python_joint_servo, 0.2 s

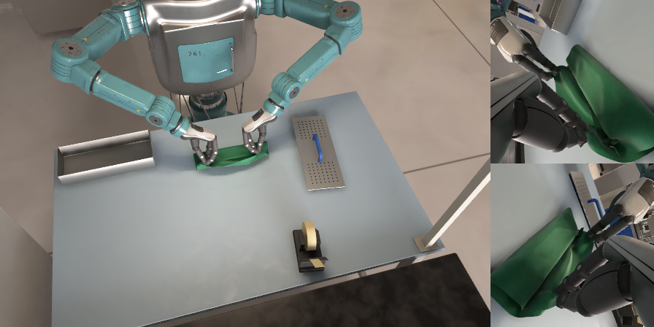R joints 121 37 -122 105 103 -24 -38, 552 -80 885, 38 1 -92, -1 100 1, 0, tips 15 39 125, 23 48 125, 4 47 125. L joints 116 39 -114 106 94 -30 -32, 550 80 887, 39 0 -92, -1 100 -1, 0, tips 14 -40 125, 20 -51 126, 5 -48 125. Torso joints 209. Base. Camera 1312 -131 1935, -56 13 -82, 23 97 -1
right.servo_j([2.116, 0.637, -2.124, 1.826, 1.803, -0.424, -0.672])
right.gripper.move(0.000)
right.move_thumb(0.015, 0.039, 0.125)
right.move_index(0.023, 0.048, 0.125)
right.move_middle(0.004, 0.047, 0.125)
left.servo_j([2.022, 0.688, -1.987, 1.854, 1.634, -0.517, -0.552])
left.gripper.move(0.000)
left.move_thumb(0.014, -0.040, 0.125)
left.move_index(0.020, -0.051, 0.126)
left.move_middle(0.005, -0.048, 0.125)
torso.move(0.209)
base.move(0.000, 0.000, 0.000)

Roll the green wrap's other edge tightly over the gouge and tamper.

right.servo_j([2.152, 0.678, -2.174, 1.991, 1.315, -0.358, -0.259])
right.move_thumb(0.016, 0.056, 0.119)
right.move_index(0.020, 0.039, 0.121)
right.move_middle(0.005, 0.043, 0.123)
left.servo_j([2.039, 0.737, -2.023, 2.016, 1.241, -0.473, -0.241])
left.move_thumb(0.017, -0.057, 0.119)
left.move_index(0.020, -0.040, 0.121)
left.move_middle(0.004, -0.044, 0.123)
torso.move(0.208)
